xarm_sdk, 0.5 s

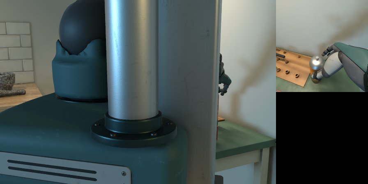R -119 -743 146, 34 -47 -81, -81 -59 0, 50, tips 16 3 125, 16 91 125, 6 44 74. Base. Camera -147 448 383, 28 -94 -19, -96 -28 -1
arm.set_servo_cartesian([-118.7, -742.7, 145.9, 179.9, -35.6, -53.9])
arm.set_gripper_position(440)
arm.move_thumb(15.5, 2.9, 124.8)
arm.move_index(15.5, 91.4, 125.1)
arm.move_middle(6.1, 43.7, 74.0)
base.move(0.0, 0.0, 0.0)

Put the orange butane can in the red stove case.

arm.set_servo_cartesian([-112.6, -750.2, 133.9, 180.0, -35.9, -53.6])
arm.set_gripper_position(437)
arm.move_thumb(15.4, 2.7, 124.7)
arm.move_middle(6.1, 43.7, 74.1)
base.move(0.3, 0.0, 0.0)
